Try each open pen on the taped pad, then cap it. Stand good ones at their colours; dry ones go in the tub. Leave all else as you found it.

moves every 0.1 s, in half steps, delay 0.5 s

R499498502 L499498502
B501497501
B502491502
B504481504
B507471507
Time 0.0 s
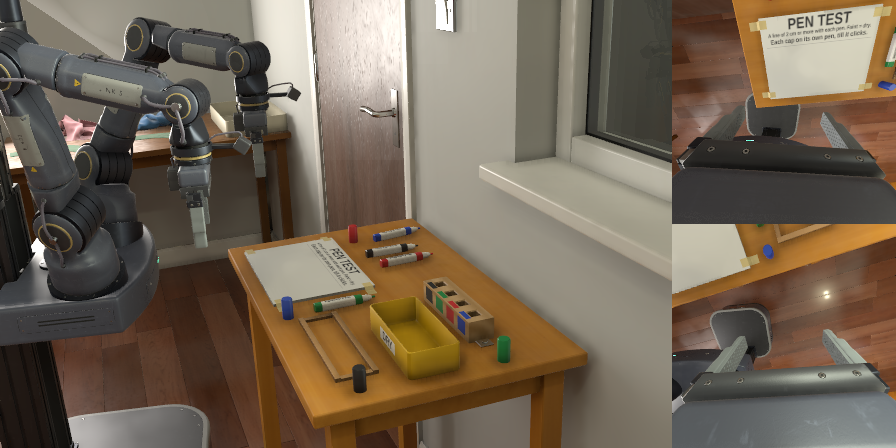C520 R436615562500600500513500401110e361537574 L453610647500600500513500401110e391543695

B510462509
B512453511
B513447513
B514442515
B516437515
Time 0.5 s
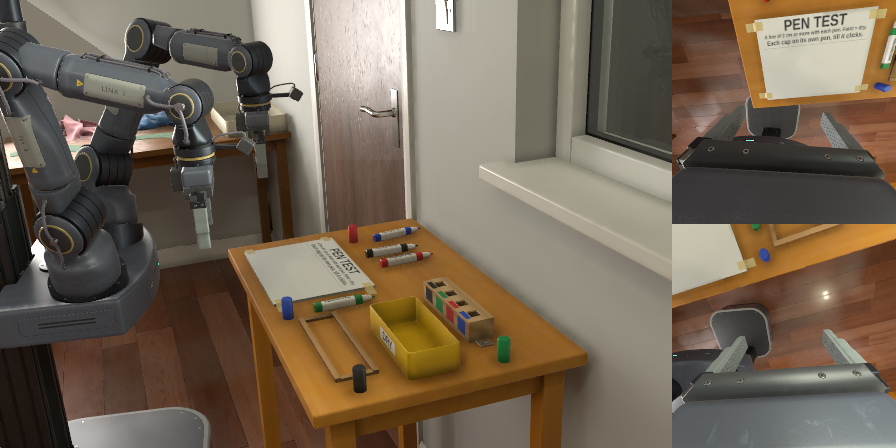C520 R438615558500600500514500401110e363537570 L454610643500600500514500401110e392543691

B517433516
L498500499 B517432517
B517432517
B517432516
B517435515
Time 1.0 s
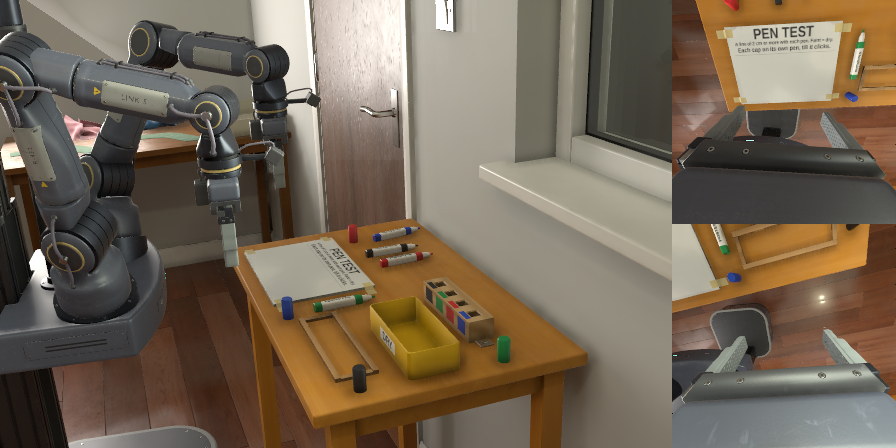C520 R453615537500600500518500402110e376537547 L465610623500600500518500402110e400543670

R496498501 B516438515
B515442514
B513449513
B510457510
B508465508
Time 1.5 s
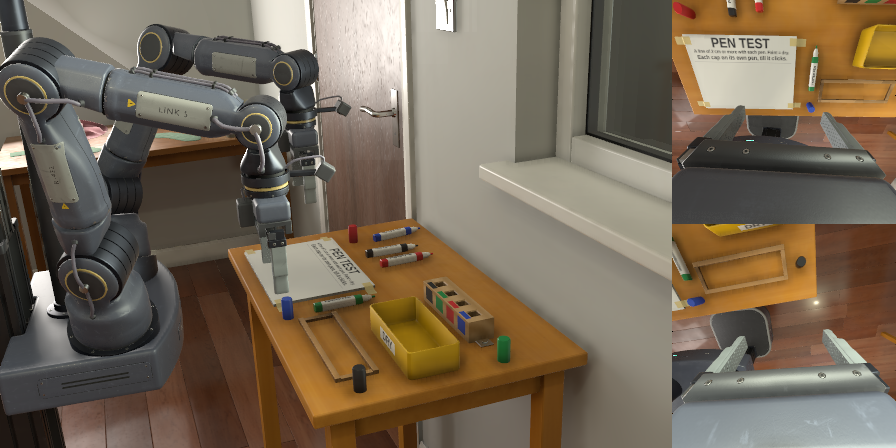C520 R472615512500600500524500403110e396537516 L479610598500600500524500403110e413543639

B506475506
B504484505
B502493502
hold
hold
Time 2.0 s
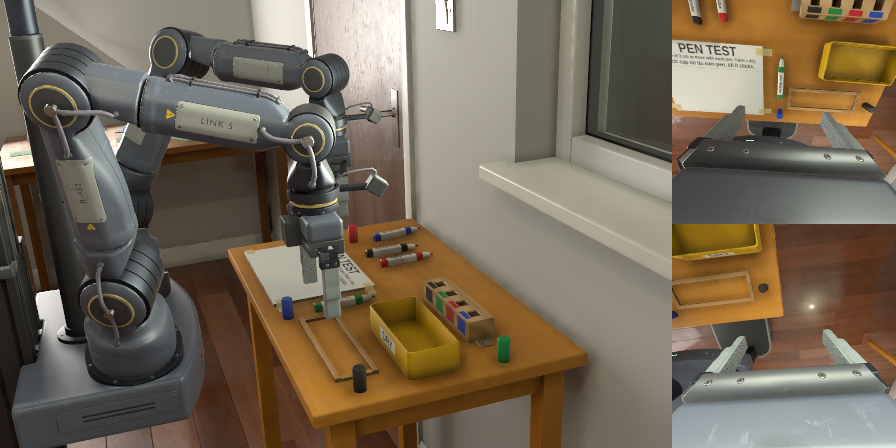C520 R490615490500600500529500404110e413537491 L494610576500600500529500404110e424543615

hold
hold
hold
hold
R525504516499500498460 L494528510504500491460
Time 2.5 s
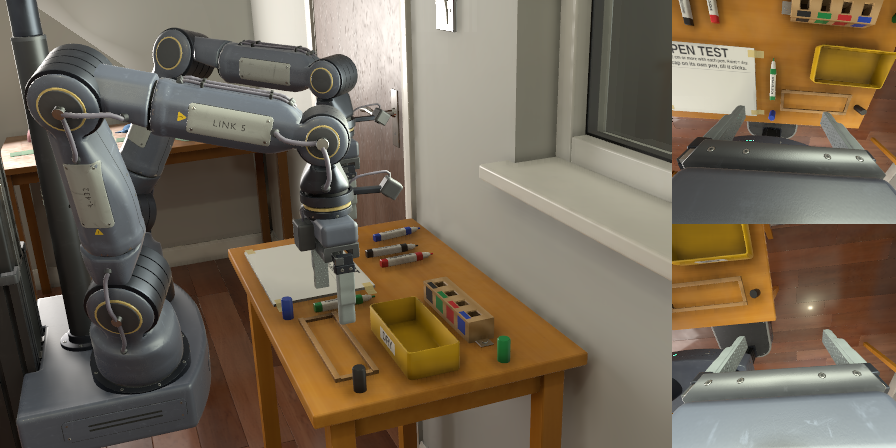C520 R494615486500600500530500405110e418537485 L496610573500600500530500404110e427543609

R554512533501500498460 L492558517505500480460
R578520550501500496460 L492582523509500471460
R590524557500500494460 L492592525512498466500
R597526559502500491460 L490598525512498461500
R599528560503500489472 L494598524512500461460
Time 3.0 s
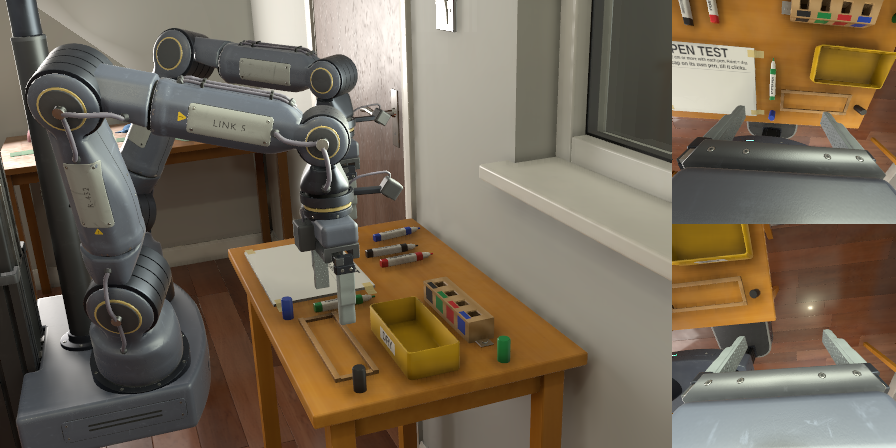C520 R494615486500600500530500405110e418537485 L496610572500600500530500404110e427543609

R597530559505500488500 L495596520512500461460
R594532556505500486500 L496590516510500466464
R594534556503500487500 L496576507506500478500
R594538558503498487500 L497558503503500489500
R594544556503498489500 L499532502
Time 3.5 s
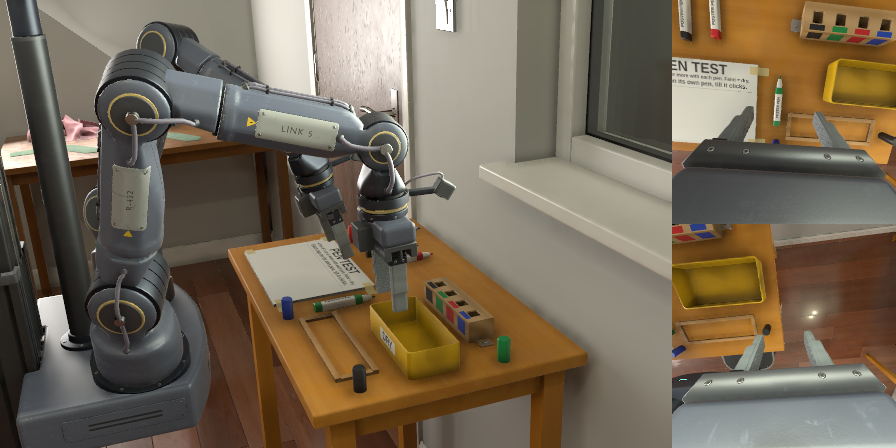C520 R517621499504600501530500404050e438540485 L495634579528595510531501405079e420540609

R589548553503500489500
R579558549502500491500
R567566542502500493500
R542566526
R519556509
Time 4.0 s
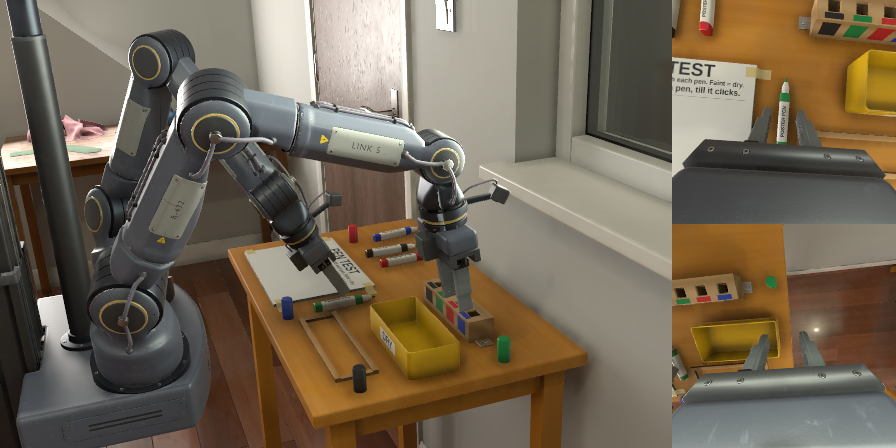C520 R542631514514599505530500405043e459548491 L494654581547587516531501405036e421542592

R502530501
R498508501499500498500
hold
hold
hold
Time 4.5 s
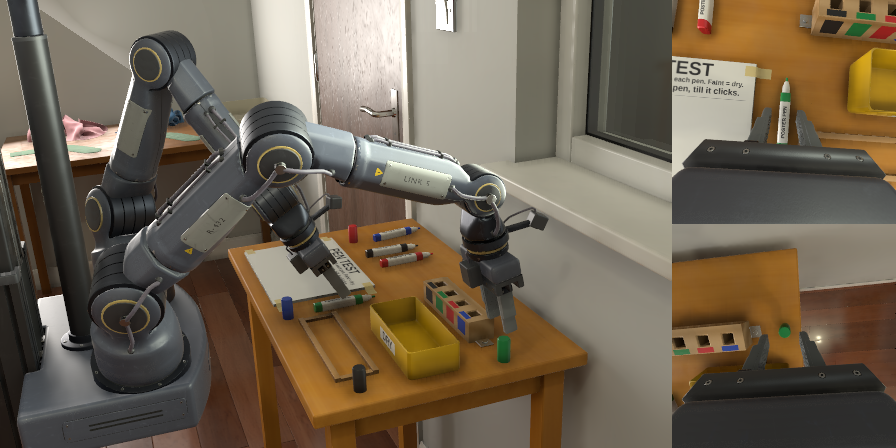C520 R559647524519598507530501405043e477561498 L495654581547587516531500405036e421542591

hold
R496496501
L496498501
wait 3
R501500504 L501514502499500498500
R505506505 L501528502
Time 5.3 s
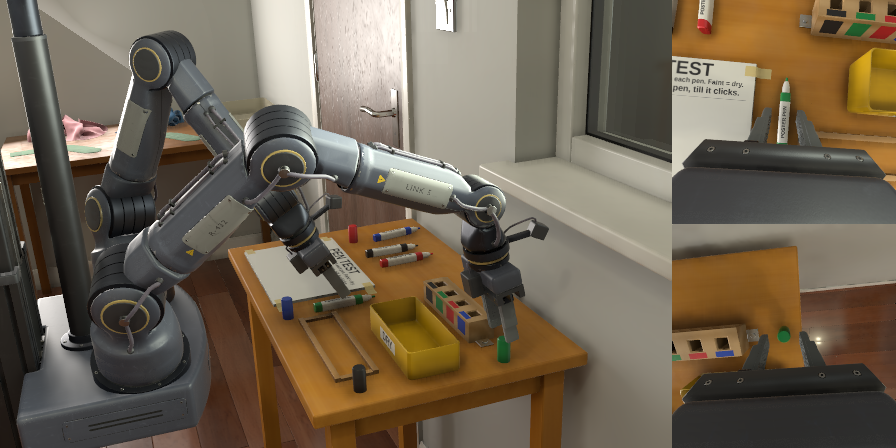C520 R560650524520598506530500405043e479562499 L495654581547587516531500405036e421542591

R503526503 L498534501
R500544500 L498524501
R498546501 L498514501
R498534501
R496516501
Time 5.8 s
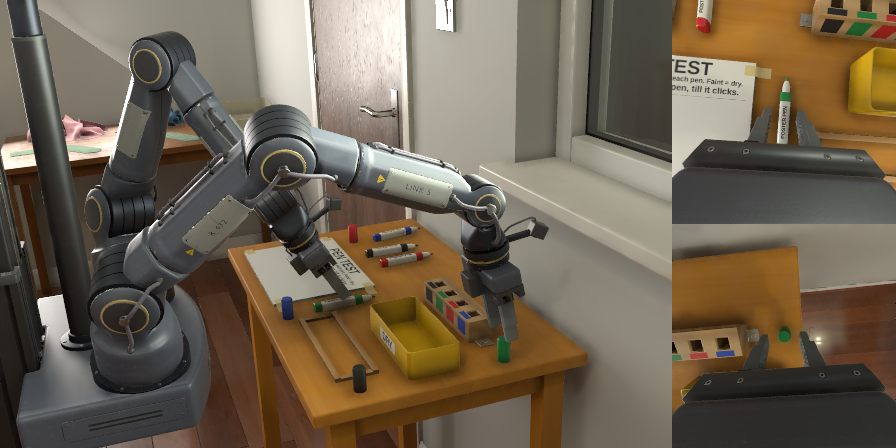C520 R560650524520598506530500405043e479562499 L495656581548587516531500405036e421542590

R496506501
hold
R498498501500500500460 L498498501500500500464
R498496501500500500460
R498496501500500500460
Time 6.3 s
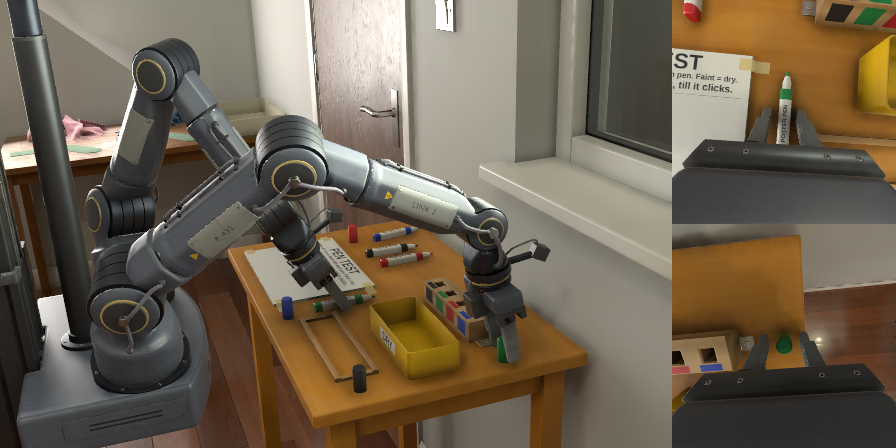C520 R560660524520598506530500405043e482566499 L495661581548586516531500405036e424545584

hold
R499498502499500498465
hold
hold
hold
hold
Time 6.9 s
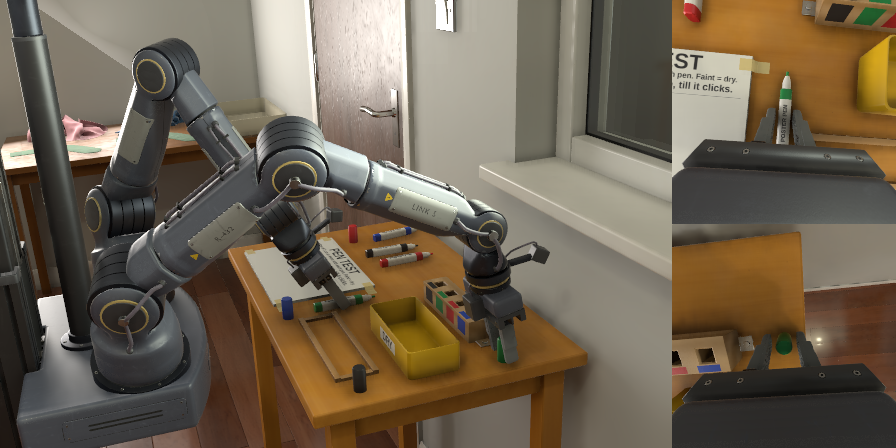C520 R560660524519598506530500405028e482566499 L495661581548587516531500405018e424545584

hold
R498478501501500502500 L497478503
R497456503503500503500 L495458503499502504500
R490442511511502510500 L483450507498506515500
R481446522517506518500 L472454512497510526500
R476450527523506523500 L463458516496512532500
R471452533525506524500 L457464518497514534500
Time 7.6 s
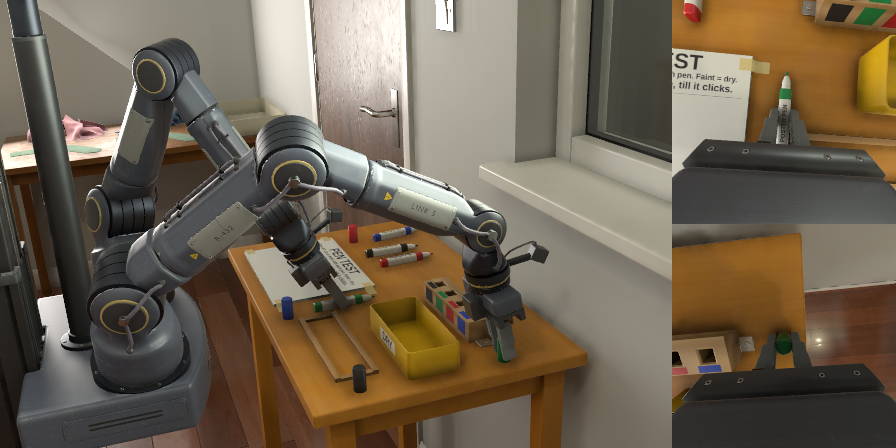C520 R560660524520598506530500405020e482566500 L495661581548587516531500405016e424545584

R466454536526506526500 L451468519495516536500
R463458541526506528500 L448470522495516536500
R464460543526506528500 L447474525495516536500
R466460542526506526500 L447478525497514536500
R464460543528506526500 L443480526498514538500
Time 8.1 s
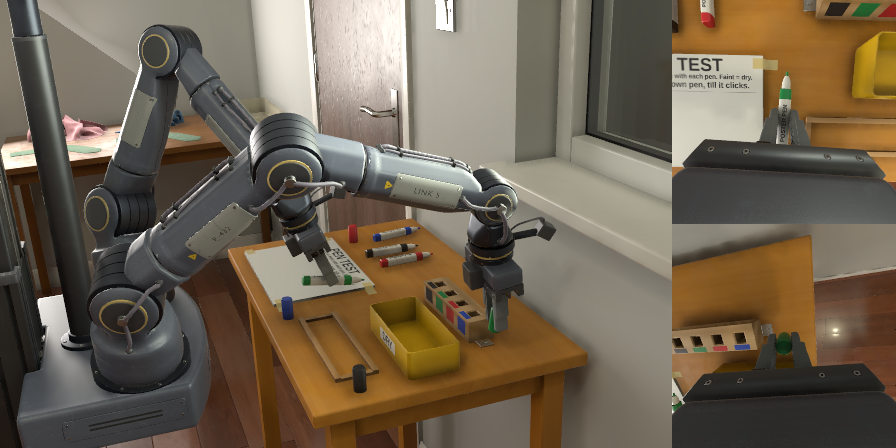C520 R557647528507598519526516405020e481565497 L489649584532594511524503403016e422540605

R464464543527506524500 L445482525497514536500
R462464543526506526500 L443484526497516536500
R462464545526506526500 L443488528497516536500
R462466545526506526500 L441494528497514536500
R462464545526506526500 L443504528497514536500
